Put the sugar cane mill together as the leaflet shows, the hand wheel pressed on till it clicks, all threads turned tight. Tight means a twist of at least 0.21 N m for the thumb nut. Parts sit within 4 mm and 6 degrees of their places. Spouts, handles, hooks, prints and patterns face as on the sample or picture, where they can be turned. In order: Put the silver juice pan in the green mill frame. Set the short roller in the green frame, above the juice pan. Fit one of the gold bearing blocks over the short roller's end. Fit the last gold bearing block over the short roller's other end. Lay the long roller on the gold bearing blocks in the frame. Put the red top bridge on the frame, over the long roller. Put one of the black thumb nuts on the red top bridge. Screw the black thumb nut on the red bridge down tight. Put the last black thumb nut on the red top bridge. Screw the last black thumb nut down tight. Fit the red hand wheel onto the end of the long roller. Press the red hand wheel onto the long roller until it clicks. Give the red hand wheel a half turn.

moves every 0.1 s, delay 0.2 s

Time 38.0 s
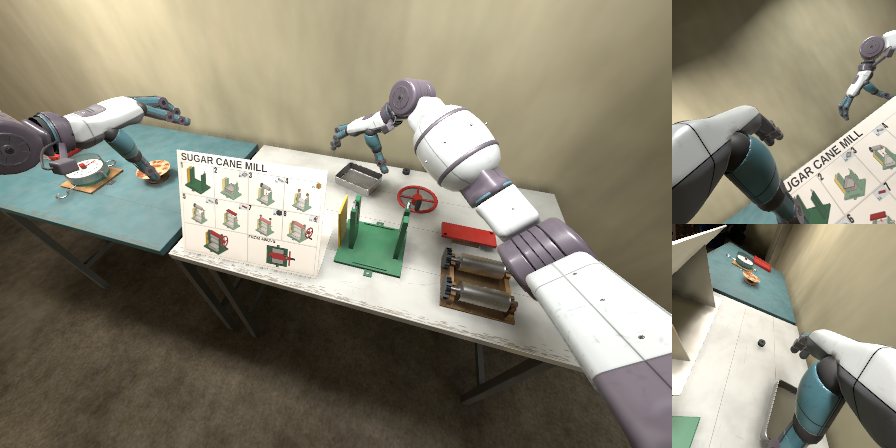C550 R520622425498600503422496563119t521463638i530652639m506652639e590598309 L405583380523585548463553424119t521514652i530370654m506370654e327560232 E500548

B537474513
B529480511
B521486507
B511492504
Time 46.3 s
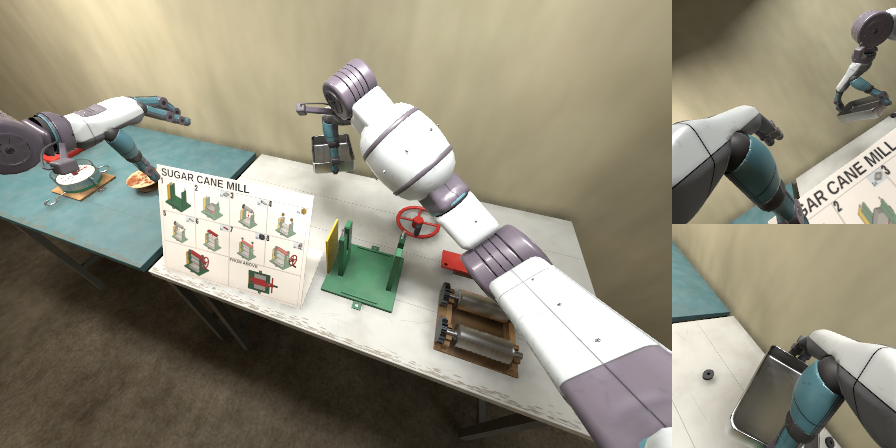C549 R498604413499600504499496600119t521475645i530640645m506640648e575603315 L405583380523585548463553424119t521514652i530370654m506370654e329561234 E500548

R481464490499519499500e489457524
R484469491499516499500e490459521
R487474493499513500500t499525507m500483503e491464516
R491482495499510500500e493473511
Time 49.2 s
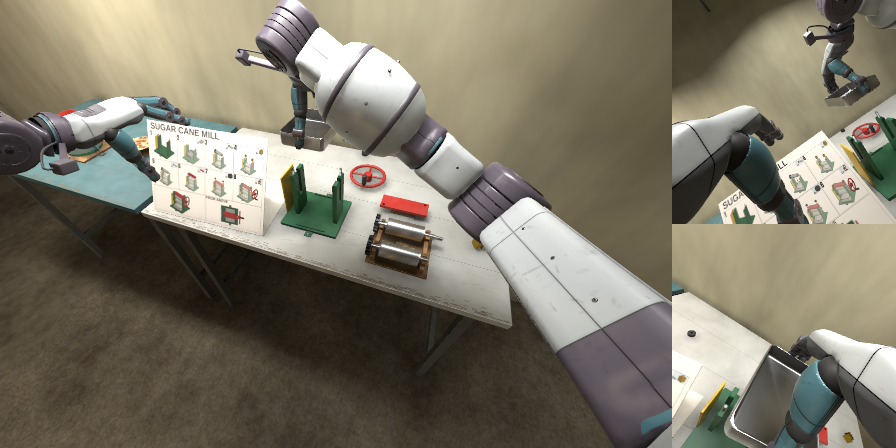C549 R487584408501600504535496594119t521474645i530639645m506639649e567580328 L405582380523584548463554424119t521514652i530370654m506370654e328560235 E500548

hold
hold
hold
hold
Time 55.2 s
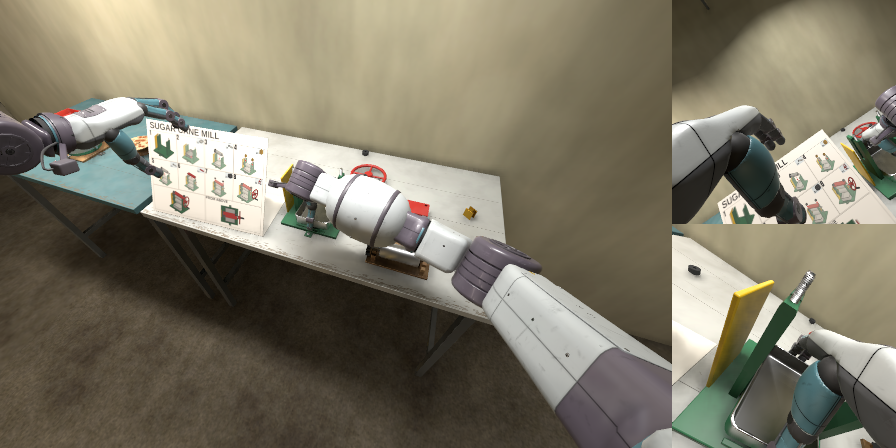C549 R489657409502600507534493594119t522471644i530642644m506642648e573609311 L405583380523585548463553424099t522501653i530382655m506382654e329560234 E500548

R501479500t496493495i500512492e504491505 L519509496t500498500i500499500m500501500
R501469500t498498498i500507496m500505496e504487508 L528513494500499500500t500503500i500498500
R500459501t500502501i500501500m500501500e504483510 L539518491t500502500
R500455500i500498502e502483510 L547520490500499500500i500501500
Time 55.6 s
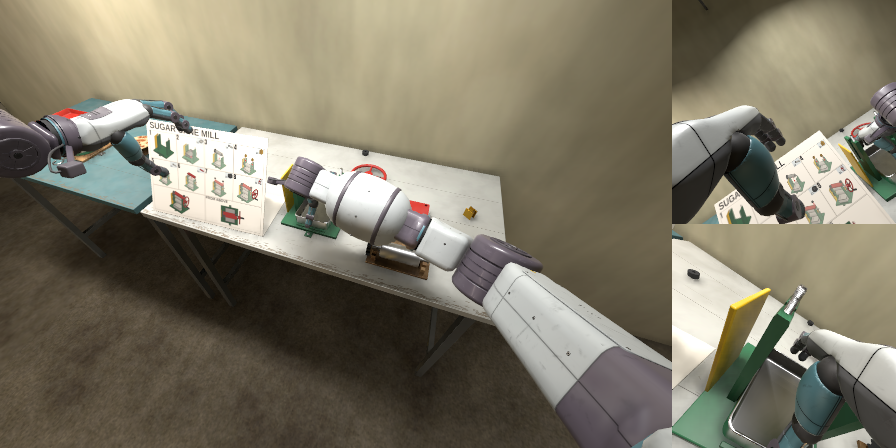C549 R490651409502600508534492593119t521463638i530653636m506651640e574606313 L410585378523585548463553424093t522497653i530384655m506385654e330565235 E500548

R501452500i500498503e503481511 L551522489500499500500
R502451500500499500500i500498503e505480510 L552523488
R507451499502496500500i500498503e512481508 L553523488500499500500
R513450498504493500500i500498501e522482504 L553522488
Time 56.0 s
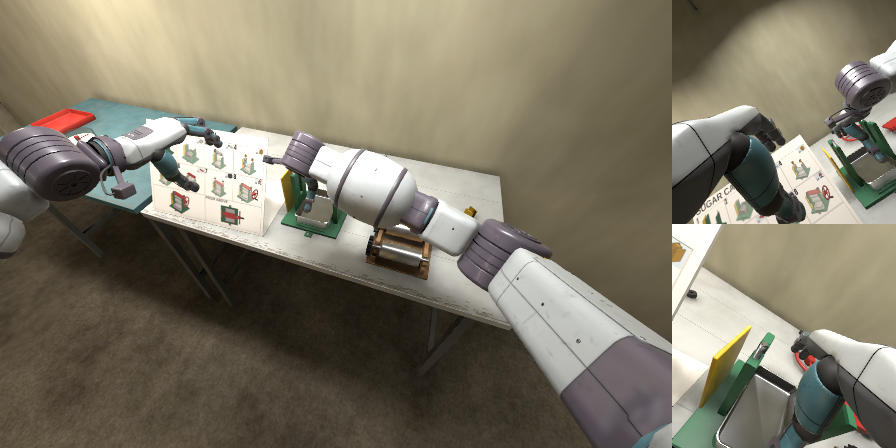C549 R490633409502600508534492594119t521465639i530652638m506651641e576599317 L429593374522585548464553423094t522499654i530385655m506385654e336583241 E500548

R522452496506489500500e535484498 L554524487500499500500
R528454494507486501500e546485493 L553523488
R533460493509483501500 L553523488500499500500
R536467493509482502500 L553523488500499501500
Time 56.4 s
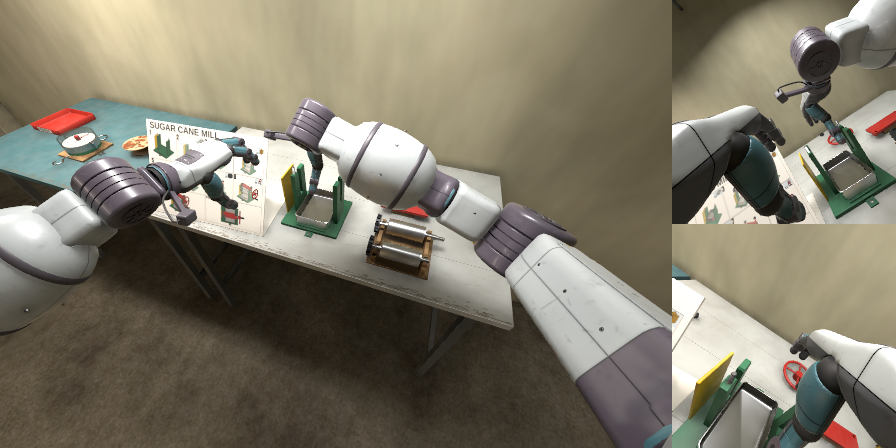C550 R495613408501599515523485596119t522465640i530649640m506651641e589592317 L450602369522584549466554423094t522499654i530385655m506385654e349604248 E500548

R539475493509482502500 L553523488
R542481493510483502500e561493468 L553522488500499500500
R546489491510483502500e563493462 L553524488
R549494490509482502500e563492456 L553523487500498500500
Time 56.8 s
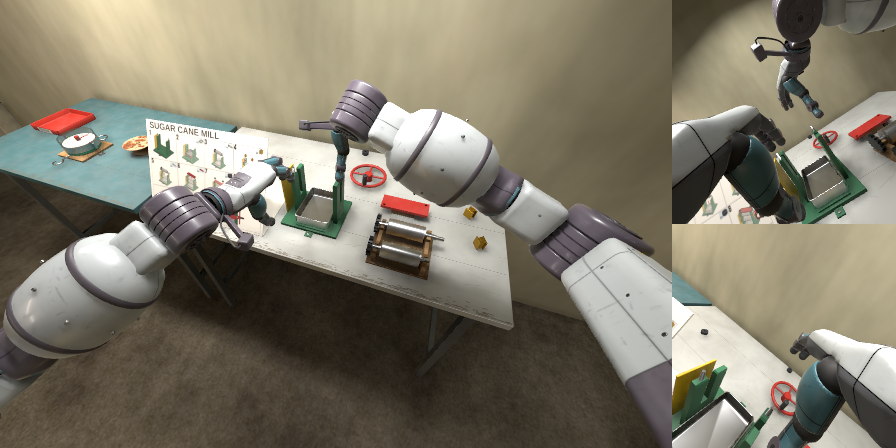C549 R509600405495596527500473596119t522465639i530650640m506651641e611589307 L471611364521585549466553423094t522499654i530385655m506385654e366622253 E500548

R551499491509482502500e561492451 L553524487
R551499492510482502500e558488449 L553523488
R551502491510482502500e553484449 L552524488500499501500
R549504492509483502500e547479452 L552524488
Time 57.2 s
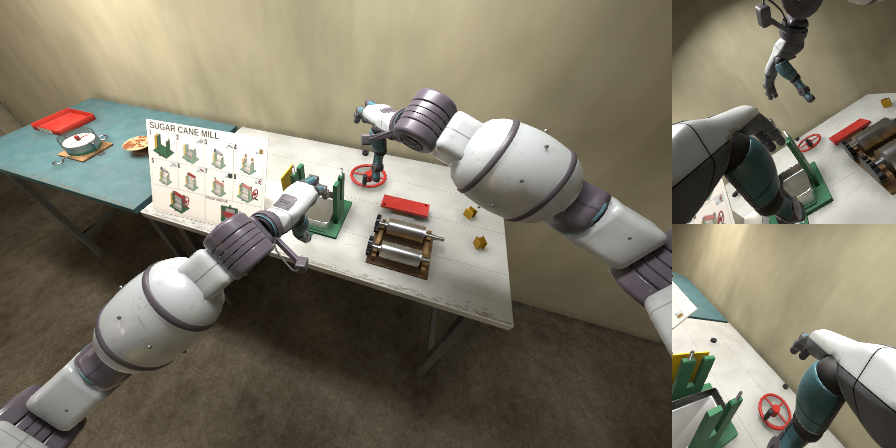C549 R525598402487592536480462590119t522465639i530650640m506651641e629586294 L489620360521584549468554422094t522499654i530385655m506385654e381634254 E500548

R542504494507485502500e537478461 L553522488500499500500
R534506495506488502500e527481470 L552523488
R521508497504491502500 L551523488500499500500
R512507500503495502500 L549522489500499500500e545517493
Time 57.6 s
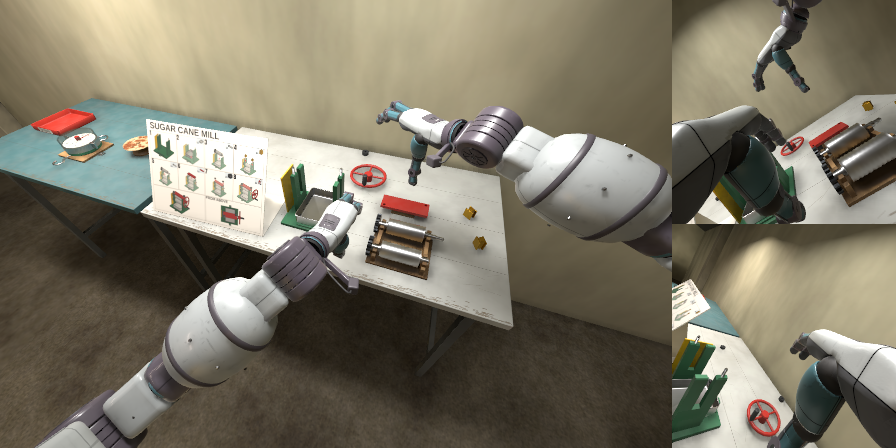C549 R545598399476587544459450576119t522465639i530650640m506651641e650577273 L513630355520585549469553421094t522499654i530385655m506385654e406648253 E500548

R504505501 L543519490500499500500e539513494
R502503500 L534515492e530509495
L523510494e521506495
L515507496e513503497
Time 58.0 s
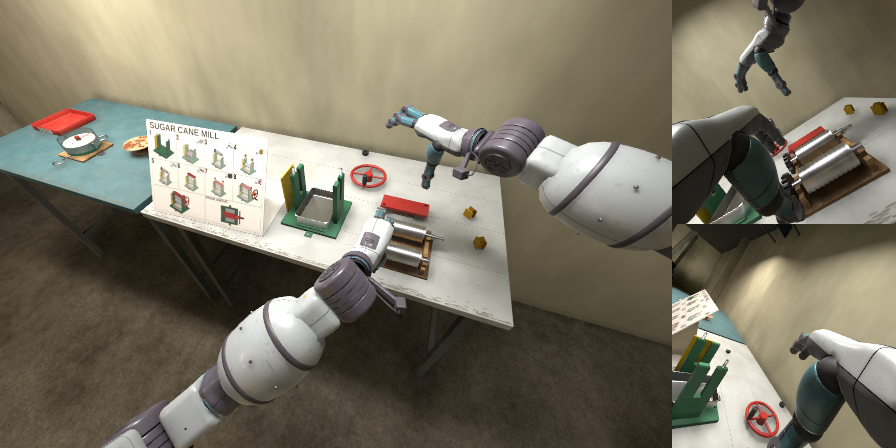C549 R550600399471584545455446572119t522465639i530650640m506651641e652575270 L531638350519585550470553421094t522499654i530385655m506385654e422654250 E500548

Le506501498
L502502500
hold
hold
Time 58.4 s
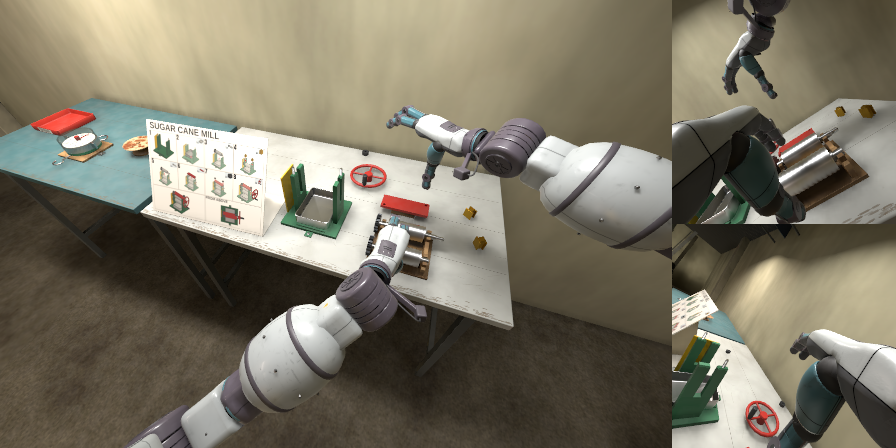C549 R550600398471585545455447572119t522465639i530650640m506651641e653575270 L537641349519585550470553421094t522499654i530385655m506385654e425655249 E500548

hold
L502503502t500498500i500503500m500504500
L506506505t500496500i500505500m500505500
L510512509m500505500
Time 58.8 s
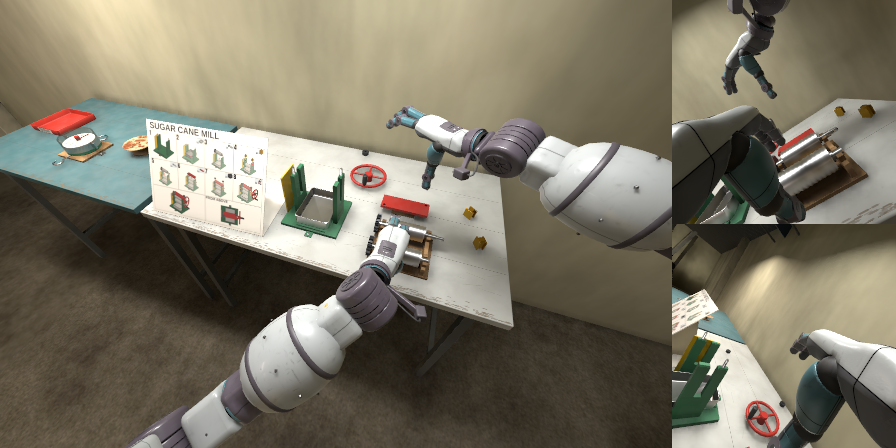C549 R550601398472585545455447572119t522465639i530650640m506651641e653575270 L537641349519585550470553421093t522499654i530385655m506385654e425655249 E500548

L513515512t500497500i500505500m500505500
L512518512t500497500i500505500m500505500e509501504
L509516510t500497500i500505500m500505500e506500503
L505515509t500496500i500505500m500505500e503500502
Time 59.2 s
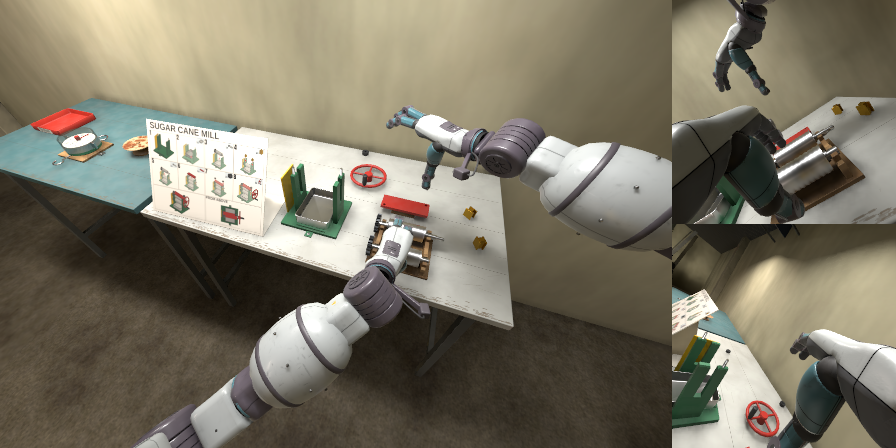C549 R550601398472585545455447572119t522465639i530650640m506651641e653575270 L541646352519585550470553421083t522495654i530391655m506392654e429655250 E500548

L503513508t500496500i500505500m500505500e502500501
L502512507t500496500i500505500m500505500e502500501
L502509505t500496500i500505500m500505500e502500500
L501505504t500496500i500505500m500505500e501499500
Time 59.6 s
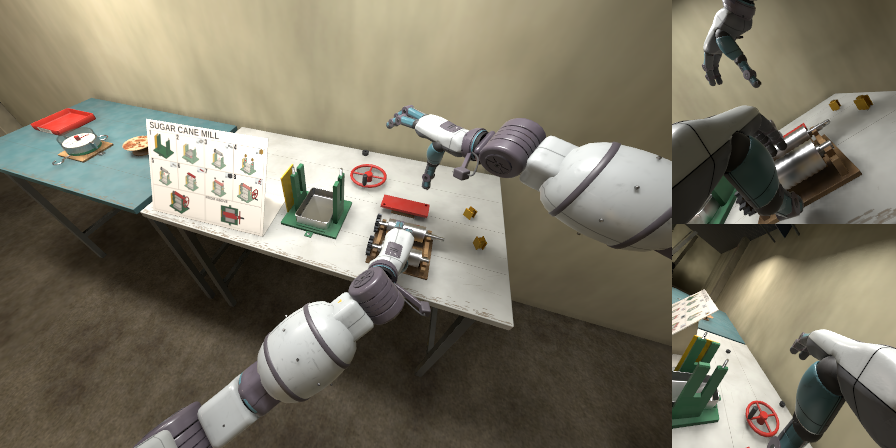C549 R550600398472585545455447572119t522465639i530650640m506651641e653575270 L543652356519585550470553421073t522491654i530397655m506398654e430655251 E500548

L500503501t500496500i500505500m500505500
L500500500t500496500i500505500m500505500
Lt500496500i500505500m500505500
Lt500496500i500505500m500505500
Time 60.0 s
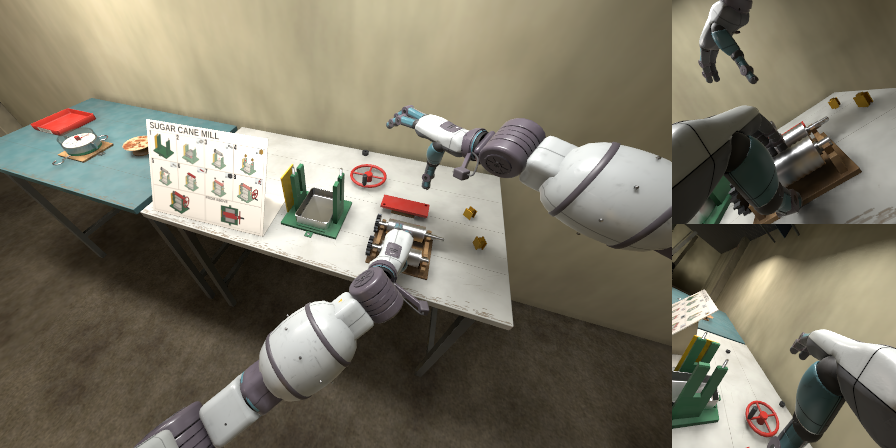C549 R550600399472585545455447572119t522465639i530650640m506651641e653575270 L544654357519585550470553421062t522486653i530403655m506404655e431655251 E500548

Lt500501500i500505500m500505500
Lt500501500i500505500m500505500
Lt500495500i500502500m500501500
Lt501482498i500509498m500504498
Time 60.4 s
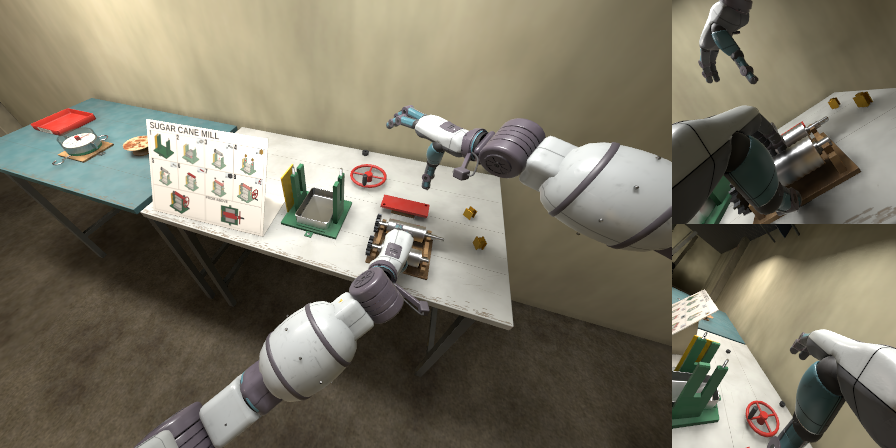C549 R550601399472585545455447572119t522465639i530650640m506651641e653575270 L544654357519585550470553421055t522486654i530410655m506410655e431655251 E500548

Lt502467494i500518495m500509497
Lt503457489i500525492m500513495
Lt503466491
Lt503463489i500528492m500516496
hold
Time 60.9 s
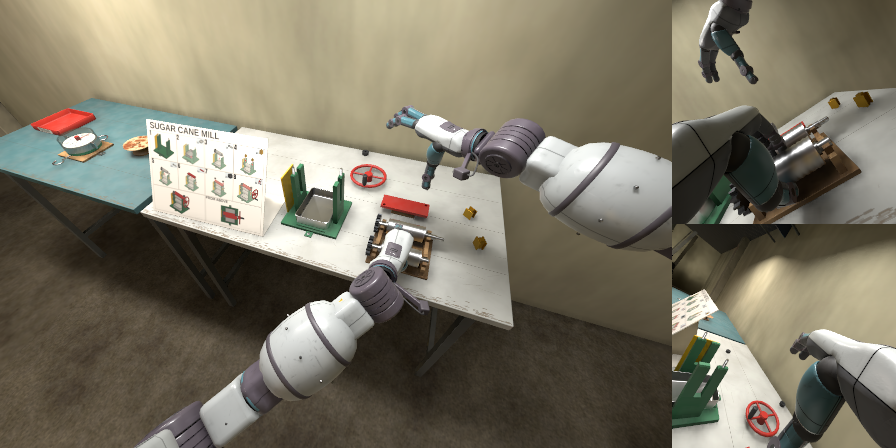C550 R550601398472585545455447572119t522465639i530650640m506651641e653575270 L544654357519585549470553421043t522474653i530412654m506411654e431655251 E500548

hold
L500496499
L500489499
L500477500
L498464500e501495515
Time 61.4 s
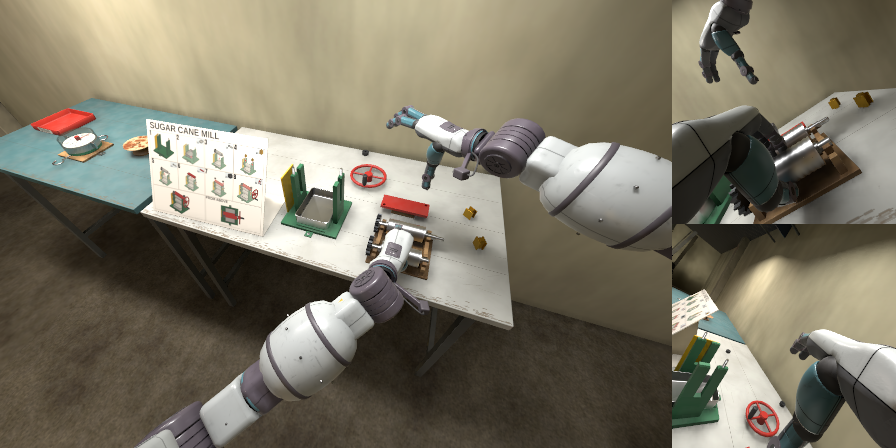C549 R550601398472585545455447572119t522465639i530650640m506651641e653575270 L544654357519585550470553421042t522475653i530412654m506412654e431655251 E500548

R499498498 L493450503e499492522
L486442507e496489527
L478443516e492486531
L473445522e487483533
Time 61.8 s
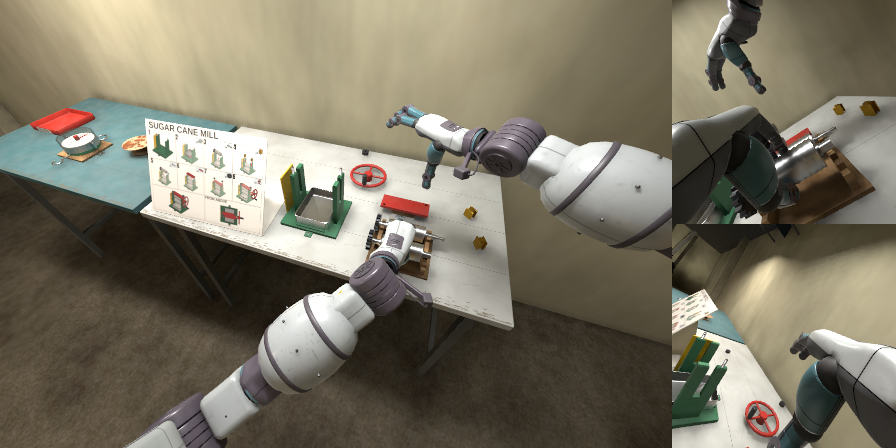C550 R550600398471585545455447572119t522465639i530650640m506651641e652575269 L543644358519585550470553421043t522478653i530415654m506415654e431654255 E500548

L470451525500499500500e485482533
L469450525e485480534
L469448524e485479534
L469449524e484477533
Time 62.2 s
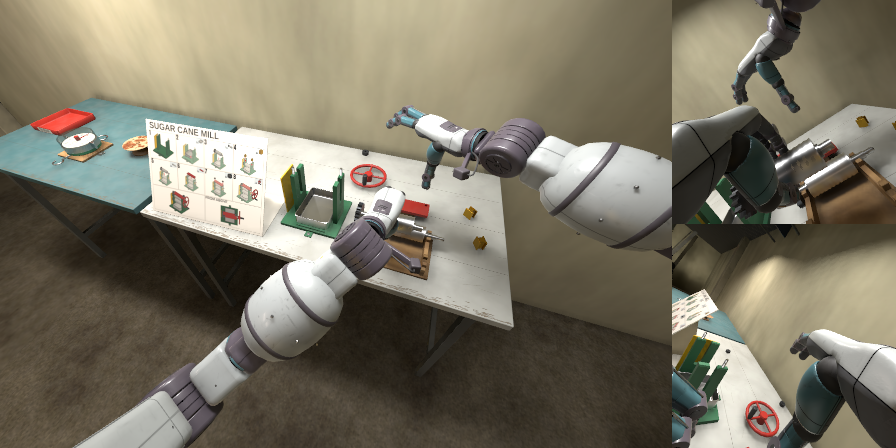C550 R550601398471585545455447572119t522465639i530650640m506651641e652575269 L533624366519585550470553421043t522479653i530416654m506415654e427648267 E500548

L467454526e482477530
L463460530e478476526
L458471533e474478520
L455480536e470480514
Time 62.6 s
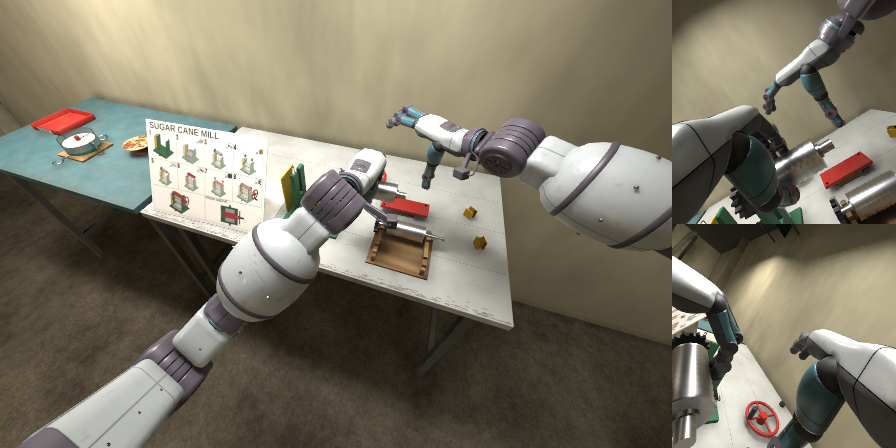C550 R550600398471585545455447572119t522465639i530650640m506651641e652575270 L519605378519585550471553421043t522479653i530416654m506415654e418637282 E500548

L454493537e469484507
L455501537e470487502
L456507535e472488498
L458510533e475489497
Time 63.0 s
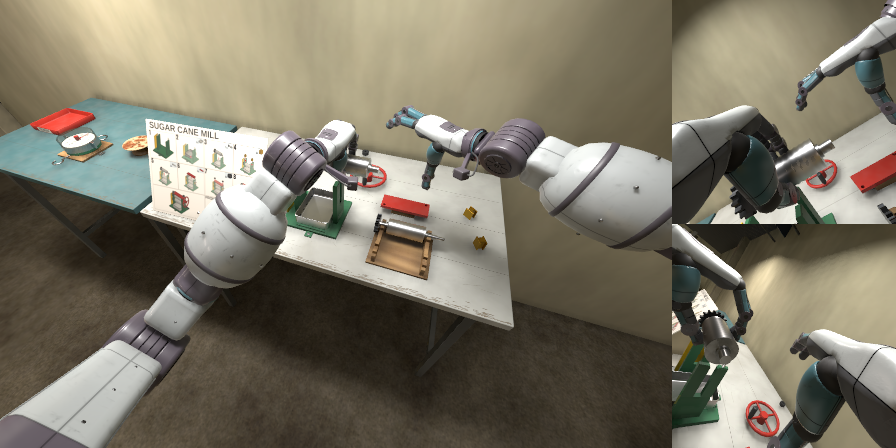C550 R550601398471585545455447572119t522465639i530650640m506651641e653575269 L504599392519585550470553421043t522479653i530416654m506415654e409631285 E500548

L467514525e481494495
L478519516e487500493
L490517506e494503493
L497510501e498503494
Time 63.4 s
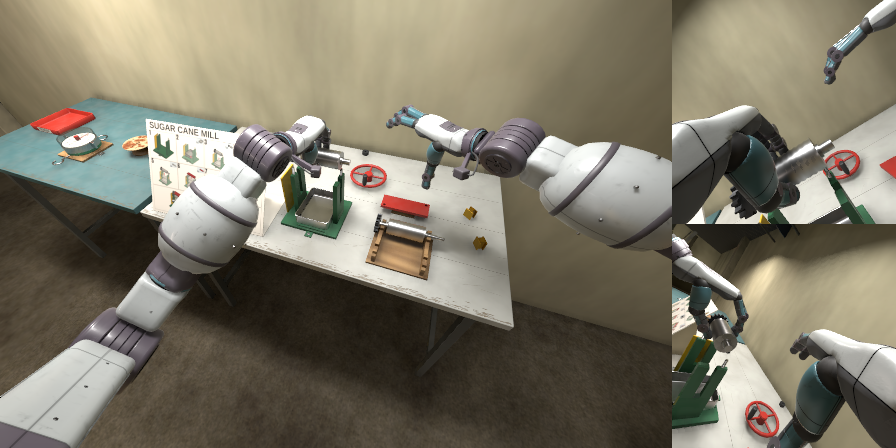C550 R550601398472585545455447572119t522465639i530650640m506651641e653575269 L488605406519585550471553421043t522479653i530416654m506415654e400628284 E500548

L501502497e500501497
Le500501499
hold
hold
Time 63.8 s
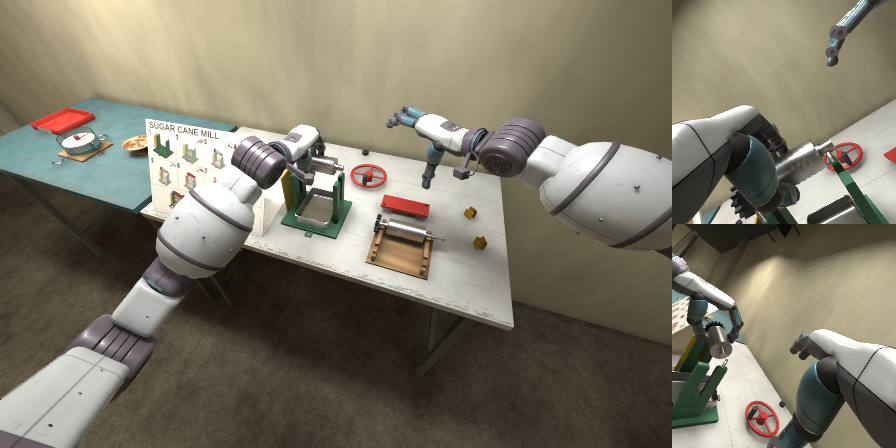C550 R550601398472585545455447572119t522465639i530650640m506651641e653575269 L485612408519585550471553421043t522479653i530416654m506415654e398629282 E500548

hold
hold
L500494497
L500493496
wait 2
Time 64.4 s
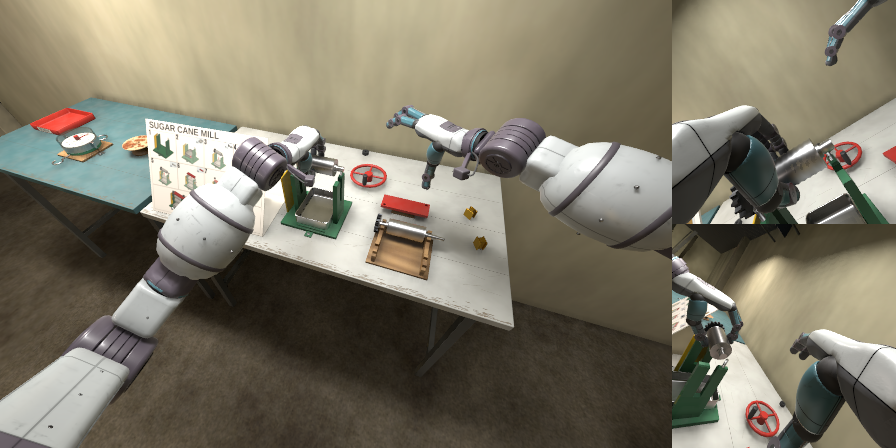C550 R550601398472585545455447572119t522465639i530650640m506651641e653575269 L486612408519585550471553421043t522479653i530416654m506415654e398629281 E500548

hold
L499497497500500501500
L499500497500500503500
L499505497500500504500
L500507498501499505500
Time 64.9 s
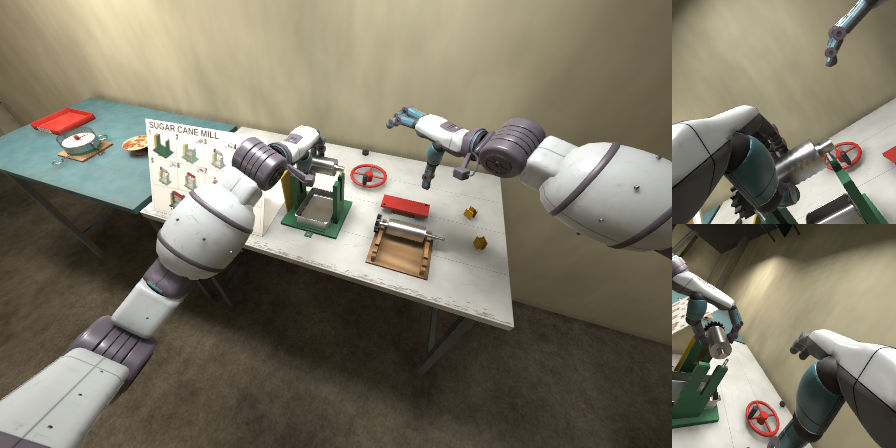C550 R550601398472585545455447572119t522465639i530650640m506651641e653575269 L485613407518585550470553421043t522479653i530416654m506415654e398629281 E500548

L500507498501499504500
L500504498501500503500
L499502498501500502500
L500503497
